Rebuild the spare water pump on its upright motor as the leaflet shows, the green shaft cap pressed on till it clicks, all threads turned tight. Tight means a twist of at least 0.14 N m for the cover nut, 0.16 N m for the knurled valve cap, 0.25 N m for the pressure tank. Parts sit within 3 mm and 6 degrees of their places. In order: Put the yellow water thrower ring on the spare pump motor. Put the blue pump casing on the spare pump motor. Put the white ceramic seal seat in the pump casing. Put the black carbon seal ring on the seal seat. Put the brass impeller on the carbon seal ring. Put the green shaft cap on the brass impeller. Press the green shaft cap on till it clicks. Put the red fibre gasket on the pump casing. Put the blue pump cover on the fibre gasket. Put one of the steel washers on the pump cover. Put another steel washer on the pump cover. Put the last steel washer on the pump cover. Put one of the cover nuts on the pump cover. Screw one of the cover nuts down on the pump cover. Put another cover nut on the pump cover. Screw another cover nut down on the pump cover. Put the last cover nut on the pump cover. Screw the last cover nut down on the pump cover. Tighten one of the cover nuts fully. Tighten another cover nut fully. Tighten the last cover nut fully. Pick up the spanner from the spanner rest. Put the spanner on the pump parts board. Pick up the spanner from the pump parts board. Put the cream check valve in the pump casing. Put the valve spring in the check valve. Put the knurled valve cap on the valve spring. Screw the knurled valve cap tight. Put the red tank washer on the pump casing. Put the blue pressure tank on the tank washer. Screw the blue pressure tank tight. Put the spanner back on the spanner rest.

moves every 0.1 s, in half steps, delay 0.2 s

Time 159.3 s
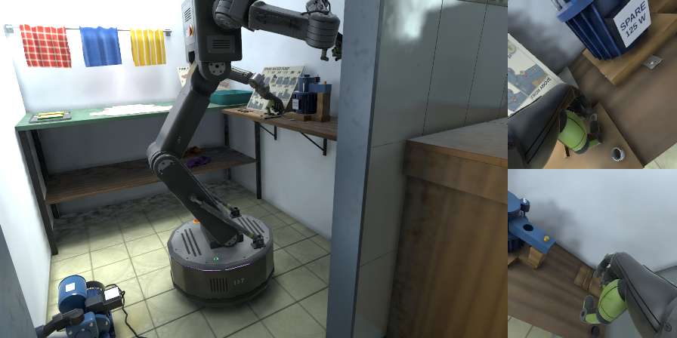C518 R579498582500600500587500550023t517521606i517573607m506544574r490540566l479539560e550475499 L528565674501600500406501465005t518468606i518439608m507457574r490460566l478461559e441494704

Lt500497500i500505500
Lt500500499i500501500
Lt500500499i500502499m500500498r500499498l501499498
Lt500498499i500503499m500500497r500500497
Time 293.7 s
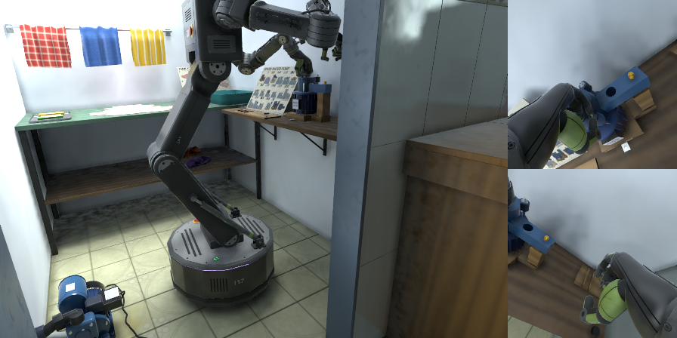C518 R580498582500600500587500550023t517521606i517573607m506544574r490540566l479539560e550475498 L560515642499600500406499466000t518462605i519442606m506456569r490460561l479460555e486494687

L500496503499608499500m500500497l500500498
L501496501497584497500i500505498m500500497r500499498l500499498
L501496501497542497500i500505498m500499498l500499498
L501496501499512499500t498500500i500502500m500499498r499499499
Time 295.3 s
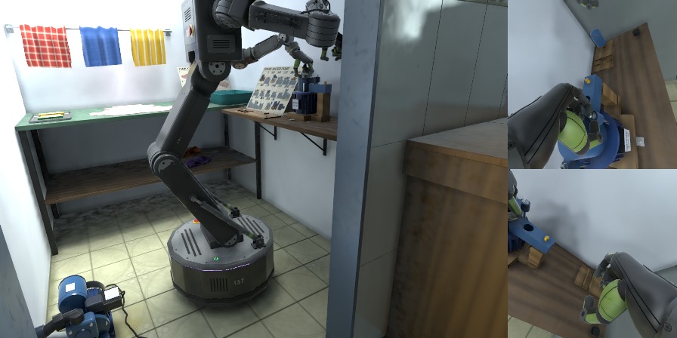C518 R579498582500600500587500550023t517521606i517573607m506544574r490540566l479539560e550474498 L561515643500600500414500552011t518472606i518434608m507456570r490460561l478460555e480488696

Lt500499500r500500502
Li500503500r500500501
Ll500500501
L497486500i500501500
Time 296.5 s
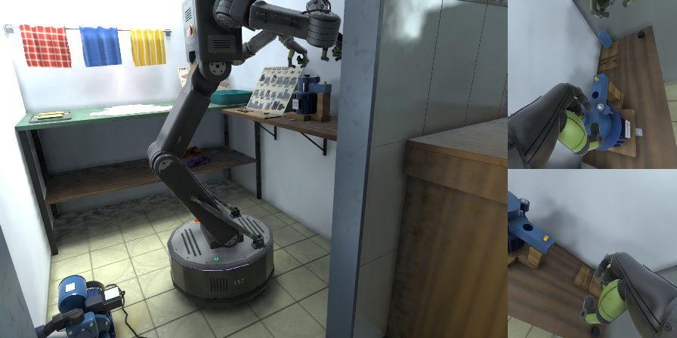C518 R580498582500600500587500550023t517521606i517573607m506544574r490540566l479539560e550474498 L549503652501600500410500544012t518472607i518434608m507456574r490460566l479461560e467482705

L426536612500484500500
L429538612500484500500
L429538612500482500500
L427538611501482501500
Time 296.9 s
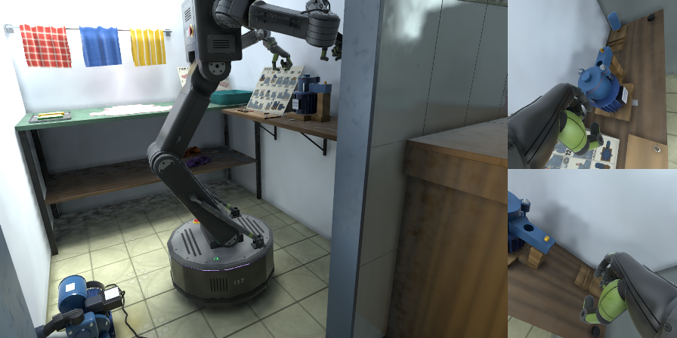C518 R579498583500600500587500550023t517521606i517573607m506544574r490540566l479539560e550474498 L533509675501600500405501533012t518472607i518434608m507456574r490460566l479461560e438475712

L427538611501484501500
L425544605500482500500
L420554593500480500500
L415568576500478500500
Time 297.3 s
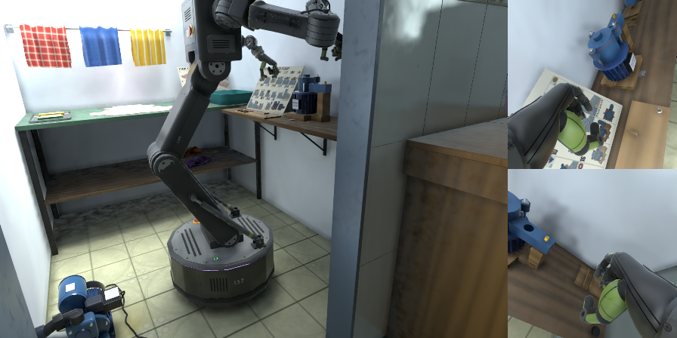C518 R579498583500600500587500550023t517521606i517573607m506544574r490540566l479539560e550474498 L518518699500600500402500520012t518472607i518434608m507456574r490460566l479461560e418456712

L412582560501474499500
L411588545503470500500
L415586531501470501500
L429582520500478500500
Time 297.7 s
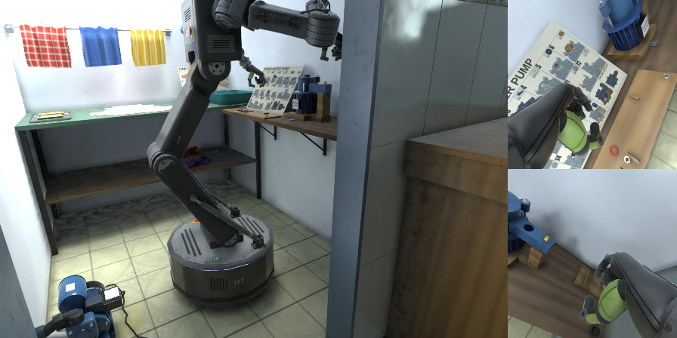C518 R579498583500600500587500550023t517521606i517573607m506544574r490540566l479539560e550474498 L499535715500600500400500502012t518472607i518434608m507456574r490460566l479461560e413443709

L454576512501486499500
L477566507
L491552502
L499534499501498501500
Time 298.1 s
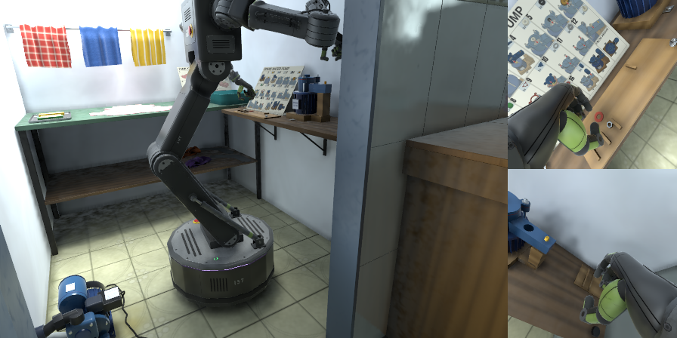C518 R579498583500600500587500550023t517521606i517573607m506544574r490540566l479539560e550474498 L487552719500600499401500488012t518472607i518434608m507456574r490460566l479461560e413449710

hold
hold
L499496499
hold
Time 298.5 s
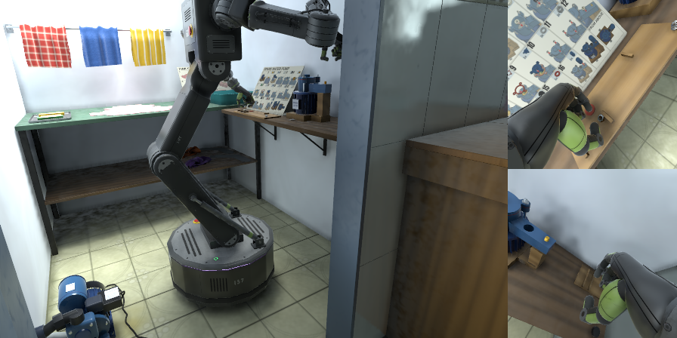C518 R579498583500600500587500550023t517521606i517573607m506544574r490540566l479539560e550474498 L486559719500600499401500487012t518472607i518434608m507456574r490460566l479461560e414453710

hold
hold
hold
L500510497501500499500
L502522496
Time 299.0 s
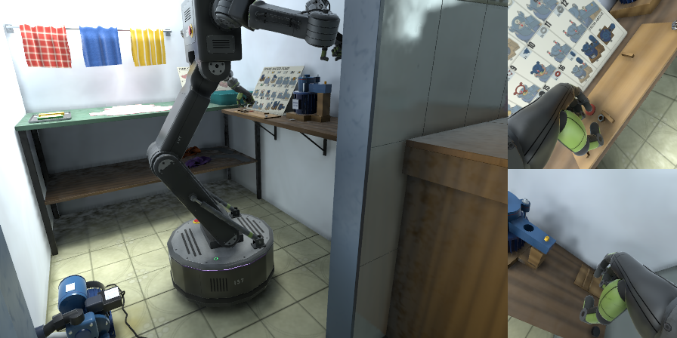C518 R579498583500600500587500550023t517521606i517573607m506544574r490540566l479539560e550474498 L486559719500600499401500487012t518472607i518434608m507456574r490460566l479461560e414453710

L502526496
L500524497501498499500
L499520496
L499512496
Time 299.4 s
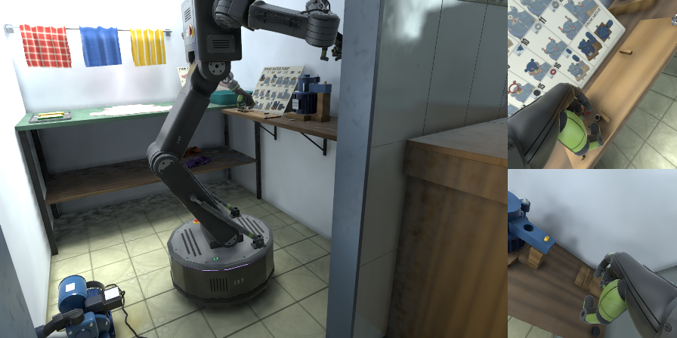C518 R579498583500600500587500550023t517521606i517573607m506544574r490540566l479539560e550474498 L487564719500600499401500487012t518472607i518434608m507456574r490460566l479461560e415457711

L497504497
hold
hold
Lt500495500i500505501
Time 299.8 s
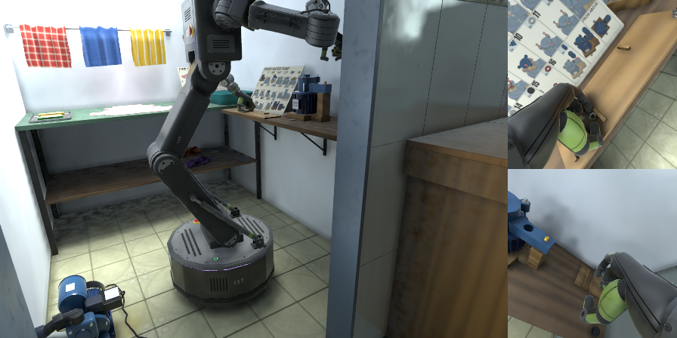C518 R579498583500600500587500550023t517521606i517573607m506544574r490540566l479539560e550474498 L487566719500600499401500487012t518472607i518434607m507456574r490460566l479461560e415459711

hold
hold
Li501505500
Lt500499500i501505500
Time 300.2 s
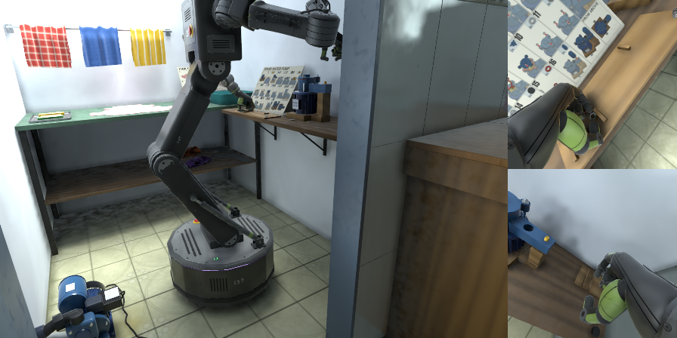C518 R579498583500600500587500550023t517521606i517573607m506544574r490540566l479539560e550474498 L487566719500600500401500487006t518468607i518438608m507456574r490460566l479461560e415459711

Lt500499500i501505500
Lt500501500i499500500
Lt500500499i500501499m500500499r500500499l500500499
Lm500500497r500500498l500500498
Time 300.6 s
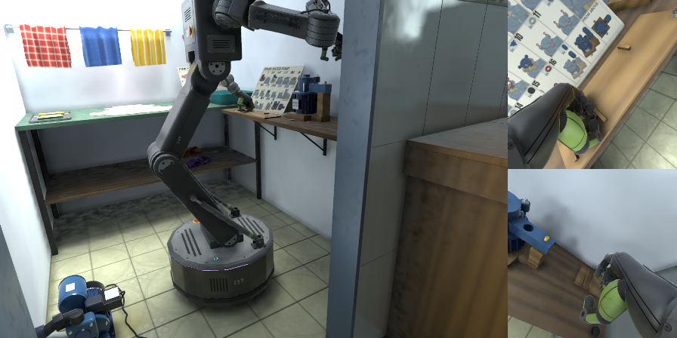C518 R579498583500600500587500550023t517521606i517573607m506544574r490540566l479539560e550474498 L487566719500600500401500487003t518467607i519442608m507456574r490460566l479461560e415459711

Lt500498499i500502500r500500497l501500497
Lm500500497
Lr500499498l500499498
hold
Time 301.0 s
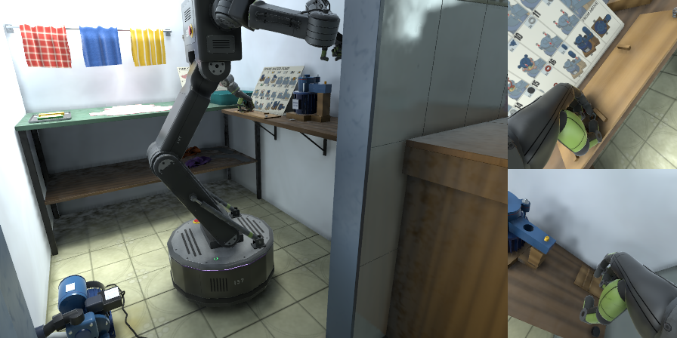C518 R579498583500600500587500550023t517521606i517573607m506544574r490540566l479539560e550474498 L487566719500600499401500487003t518467606i518442607m507456571r490460564l479461557e415459711

Li500502499r500499499
L499492499
L497484497m500500499
L500472497
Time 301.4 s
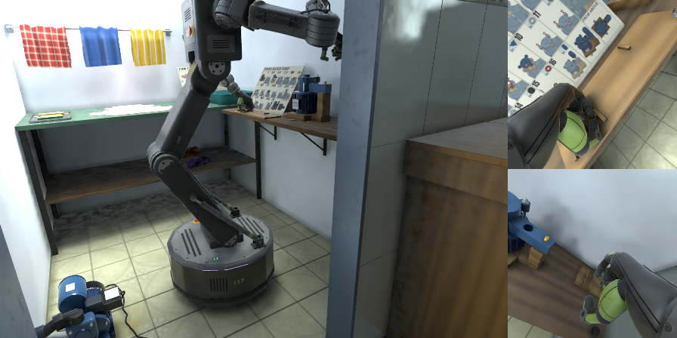C518 R579498583500600500587500550023t517521606i517573607m506544574r490540566l479539560e550474498 L487565719500600500401500487003t518467606i518442608m507456570r490459562l478460556e415458711

L500468497
L500478497
hold
hold
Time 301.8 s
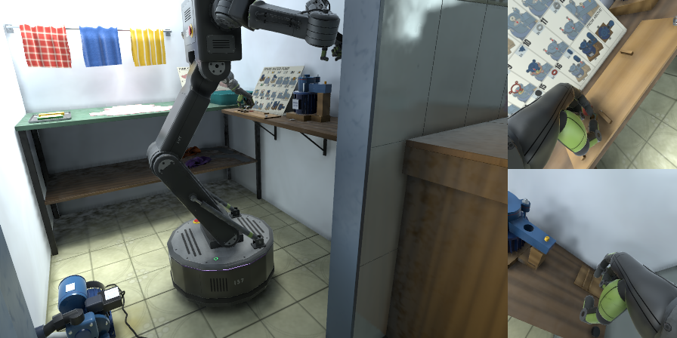C518 R579498583500600500587500550023t517521606i517573607m506544574r490540566l479539560e550474498 L487561719500600500401500486002t518466606i518442608m507456569r490459562l478460556e414454711

L499496499
hold
hold
hold
hold
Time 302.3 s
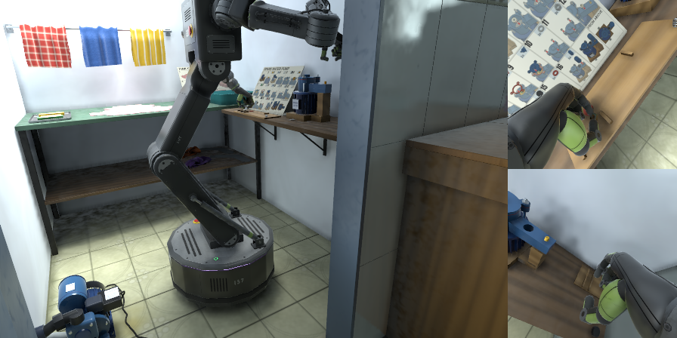C518 R579498583500600500587500550023t517521606i517573607m506544574r490540566l479539560e550474498 L487560719501600500401501487002t518466606i518442608m507456569r490459562l478460556e414454711

L499498496
L500498494
hold
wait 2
L500476497
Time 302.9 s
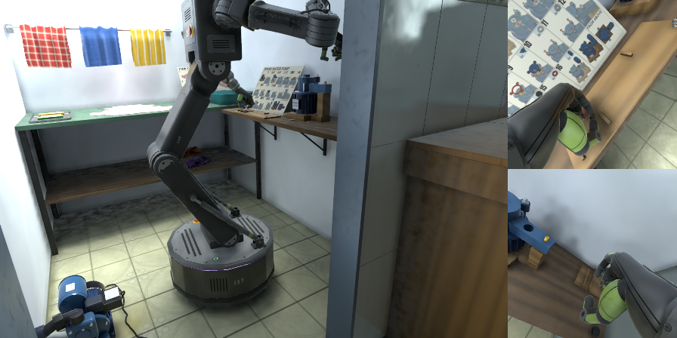C518 R579498583500600500587500550023t517521606i517573607m506544574r490540566l479539560e550474498 L487561718500600500401500487002t518466606i518442608m507456569r490459562l478460556e415454711

L504452496501498499500
L519436491500486500500
L536426484500474500500
L555412478500462500500
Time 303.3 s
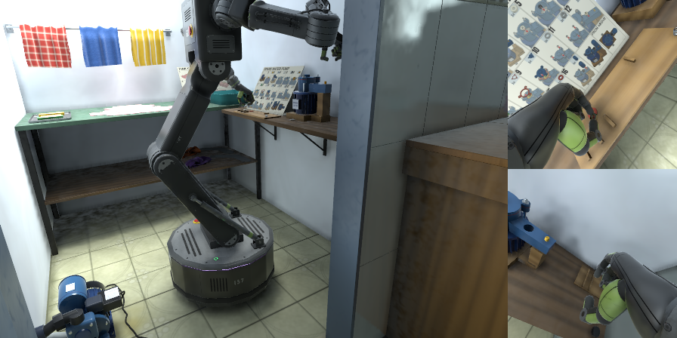C518 R579498583500600500587500550023t517521606i517573607m506544574r490540566l479539560e550474498 L489553718501600500402501482002t518466606i518442608m507456569r490459562l478460556e414448710

L571400474500452500500
L580402466500448500500
L583408458500448500500
L587418444500452500500
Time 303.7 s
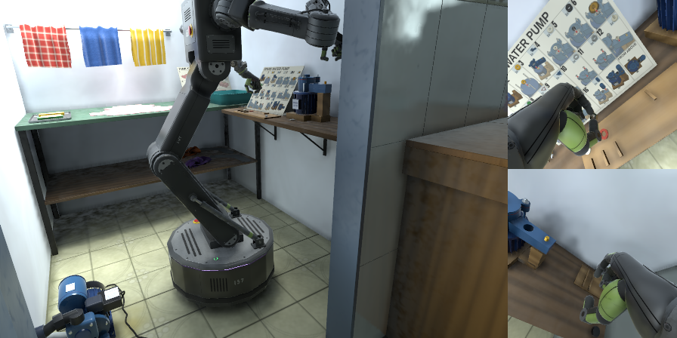C518 R579498583500600500587500550023t517521606i517573607m506544574r490540566l479539560e550474498 L503533713501600500412501452002t518466606i518442608m507456569r490459562l478460556e414449710

L589428431500458500500
L592442420501462501500t500499500i500502500
L596452412500464503500
L599458406501464501500t500495501i500504501m499500505r500501504l501501504
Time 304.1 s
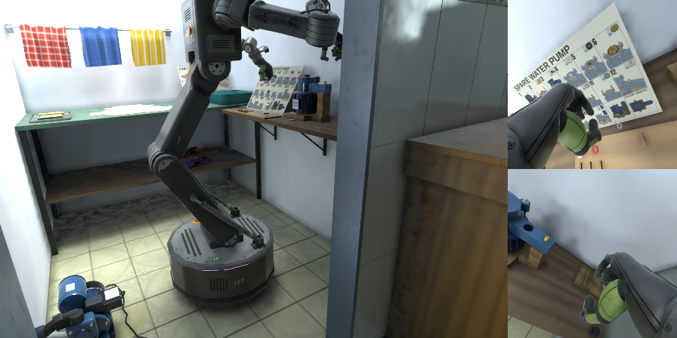C518 R579498583500600500587500550023t517521606i517573607m506544574r490540566l479539560e550474498 L522518699501600500432501426001t518466606i519444607m507456569r490459562l478460556e434475712

L595460405501464501500e687544442
L581464414501470501500i501504500e657472462
L569468430501476501500t500496500m500500502l500500501e621416483
L551476452500480500500t500496500i500502500e588410488
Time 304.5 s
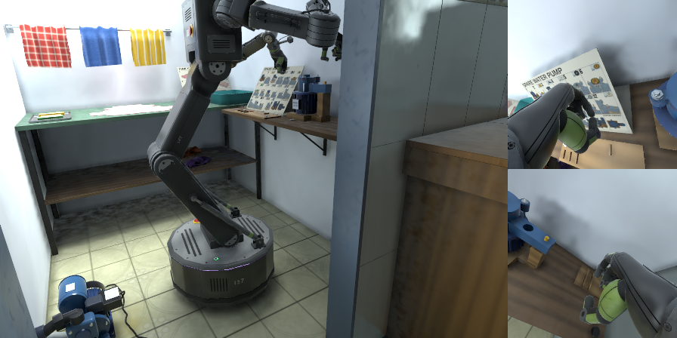C518 R580498582500600500587500550023t517521606i517573607m506544574r490540566l479539560e550474498 L542509680500600500453500412000t518461607i519447608m506456573r490460566l479461560e471484702

L525486475500488500500t500498500i499500500e546450491
Lt500499498i500503498m500500499r500500499l500500499
L497498500499500499500t500499498i501504498m500500497r500500498l500500498
Lr500500497l500500497
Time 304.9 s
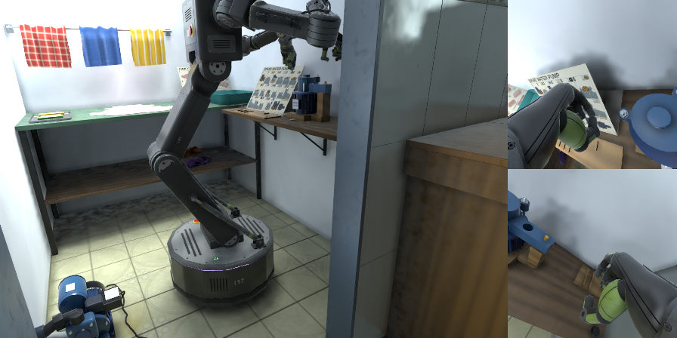C518 R580498582500600500587500550023t517521606i517573607m506544574r490540566l479539560e550474498 L549506673499600501461500408000t518460607i519447608m506457574r490460566l479461560e483472701

Lm500500497
L496498501i500502499
L481494506t500500499i499498500m500500499
L462490515t500505501i499492500m500500502r500500502l501500502e471486521
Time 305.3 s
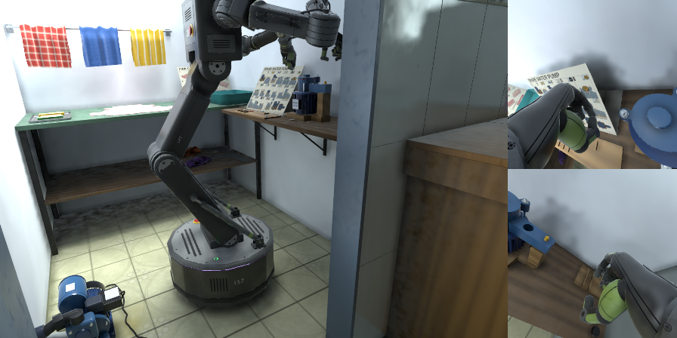C518 R579498582500600500587500550023t517521606i517573607m506544574r490540566l479539560e550474498 L549506674500600500461500408000t517461606i519449608m506456570r490460563l479461557e483472701

L442492525500502500500t500508501i498489500m500501503e450474534
L429498534500508500500t500508502i499490500r500500502l500500502e427476541
L420518542500526500500t500505500m500500502r500500502
L414538548500544500500t500502499l500500501
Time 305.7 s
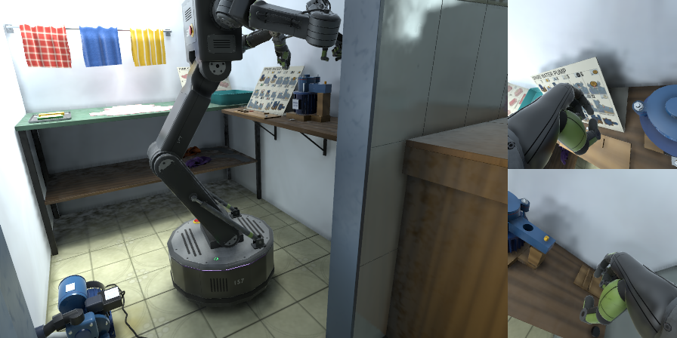C518 R579498582500600500587500550023t517521606i517573607m506544574r490540566l479539560e550474498 L538505679500600500459500409004t517467607i518439608m506457573r490460565l479461559e472469708

L408548553500556500500m500499501
L409550554499558501500
L419546548500550500500
L434538537499542499500
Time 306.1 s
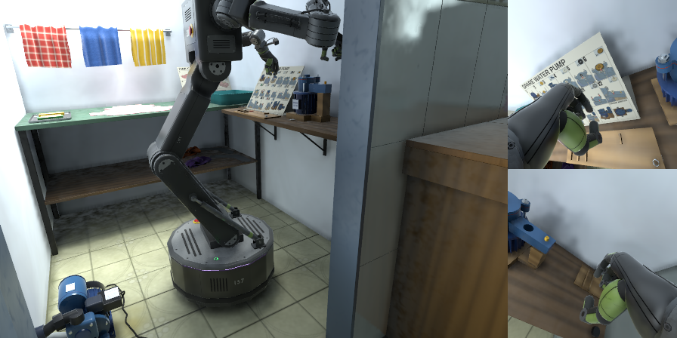C518 R579498583500600500587500550023t517521606i517573607m506544574r490540566l479539560e550474498 L520515690500600500429500430007t517469606i518437608m506457574r490460566l479461560e437464715

L452528527499532499500
L468518518500520500500
L484508509500510500500
hold
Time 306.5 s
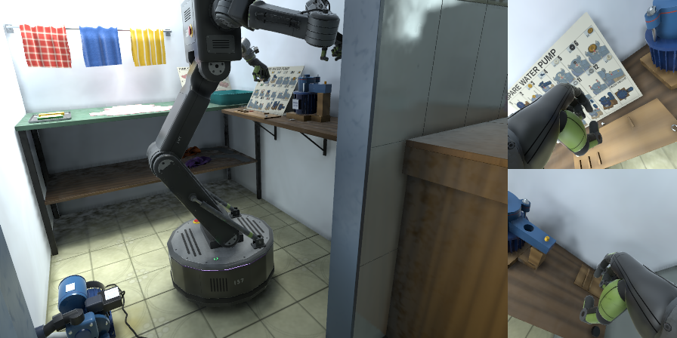C518 R579498583500600500587500550023t517521606i517573607m506544574r490540566l479539560e550474498 L509522696500600500414500449007t517469606i518437608m506456574r490460566l479461560e418455712

hold
hold
hold
L502496496501502499500
L509494492503506500500
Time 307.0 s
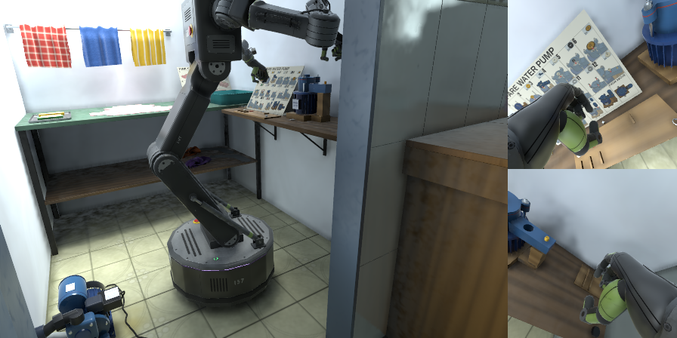C518 R579498583500600500587500550023t517521606i517573607m506544574r490540566l479539560e550474498 L508522697500600500413500451007t517469606i518437608m506456574r490460566l479461560e417454711

L518492487504508499500
L525490483507510499500
L530488476507514499500
L534484472506516497500e532530503
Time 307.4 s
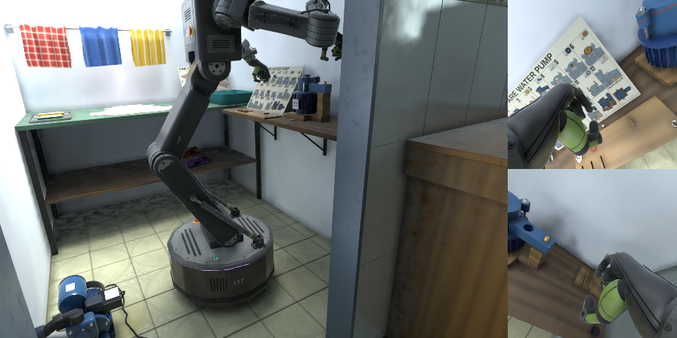C518 R579498583500600500587500550023t517521606i517573607m506544574r490540566l479539560e550474498 L512521695501600503410502455007t517469606i518437608m506456574r490460566l479461560e420456712

L539482468507518496500e535538503
L537484464507518496500e538546501
L540480464507516493500e537550499
L537480464505514493500e534560493
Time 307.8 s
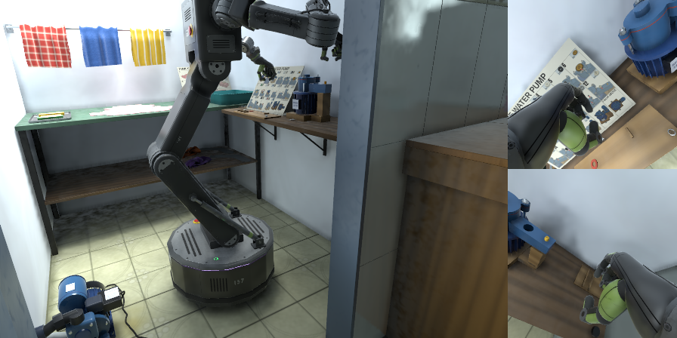C518 R579498583500600500587500550023t517521606i517573607m506544574r490540566l479539560e550474498 L520518689504600508406506467007t517469606i518437608m506456574r490460566l479461560e427464713

L533478468505512493500e530566489
L527480473503510495500e524572484
L521482481500506494500e520576477
L512484492497500494500e512576471
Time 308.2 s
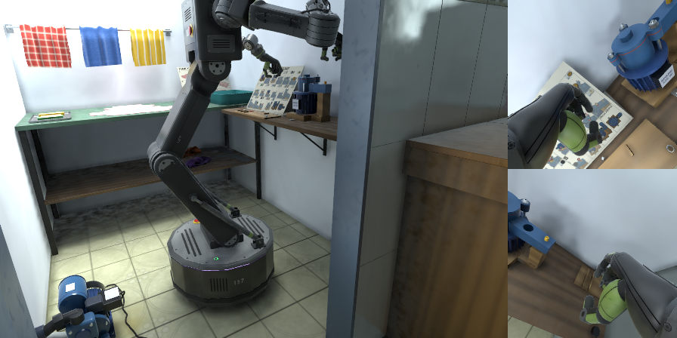C518 R579498582500600500587500550023t517521606i517573607m506544574r490540566l479539560e550474498 L528514682509599510404511476007t517469606i518437608m506456574r490460566l479461560e434477711

L503490500497496494500e505576463
L492496509497494497500e498576459
L482502519496490501500e491572454
L473508527494486503500e487568450
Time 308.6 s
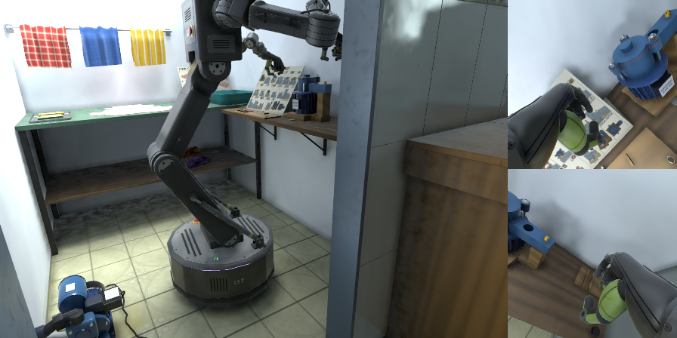C518 R579498582500600500587500550023t517521606i517573607m506544574r490540566l479539560e550474498 L529512682513599509404514474007t517469606i518437608m506456574r490460566l479461560e434494704

L466512531494486505500e483560451
L459520532495484507500e480554451
L453522531495484507500e476546452
L450524528494484508500e476538455
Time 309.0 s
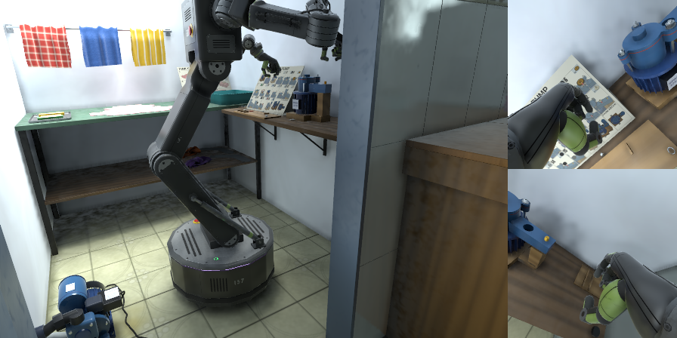C518 R579498582500600500587500550023t517521606i517573607m506544574r490540566l479539560e550474498 L522515689509600505407510463007t517469606i518437608m506456574r490460566l479461560e430507693

L453522526494486508500e479530462
L458520522497488508500e483522467
L464516516497490508500e487516474
L474510510497494505500e490510482
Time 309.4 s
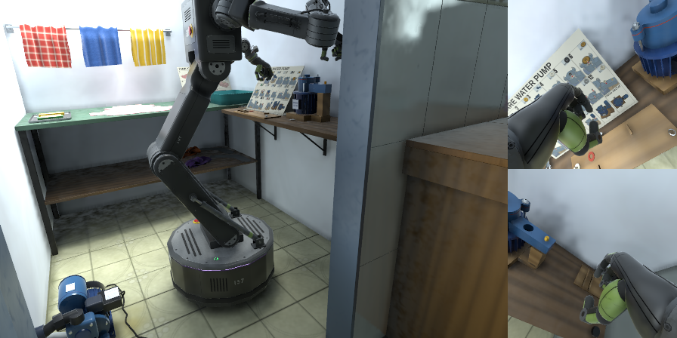C518 R579498582500600500587500550023t517521606i517573607m506544574r490540566l479539560e550474498 L512520695503600501411503454007t517469606i518437608m506456574r490460566l479461560e425514684

L486506505e495506491
L493500501501498501500
L497498500
L499498499500500500500
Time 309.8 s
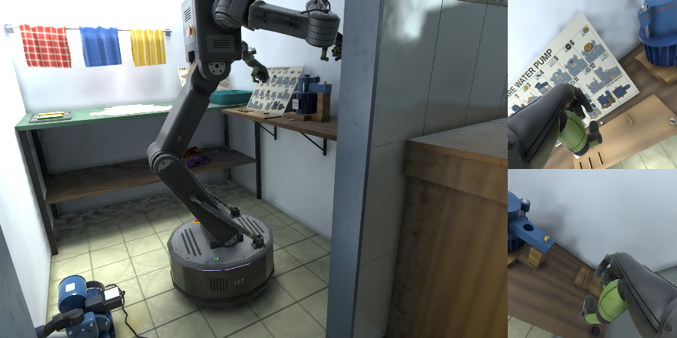C518 R579498582500600500587500550023t517521606i517573607m506544574r490540566l479539560e550474498 L508522696500600500413500451007t517469606i518437608m506456574r490460566l479461560e423515681

hold
L500500500501502499500
L500508506507514499500
L500522508514528501500
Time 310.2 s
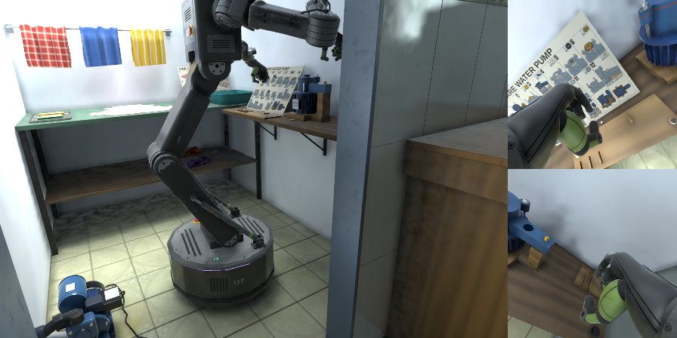C518 R579498582500600500587500550023t517521606i517573607m506544574r490540566l479539560e550474498 L508523697500600501412501452007t517469606i518437608m506456574r490460566l479461560e423515681

L499534514520540501500
L500540518524548500500
L500542521526552499500
L500544521526554499500
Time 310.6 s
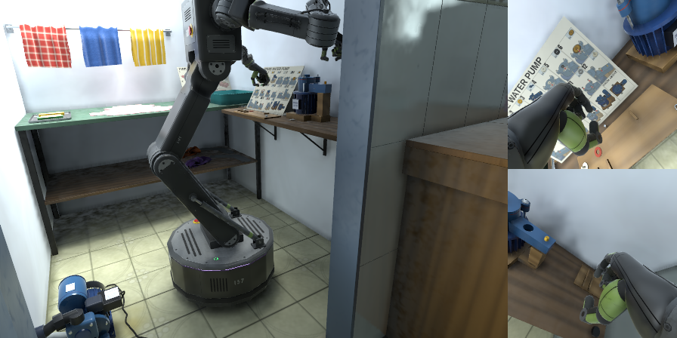C518 R579498582500600500587500550023t517521606i517573607m506544574r490540566l479539560e550474498 L509529700501599514403504477007t517469606i518437608m506456574r490460566l479461560e416512682

L499544523526554499500
L497544521527554500500
L499544520527552500500
L500542521526550499500
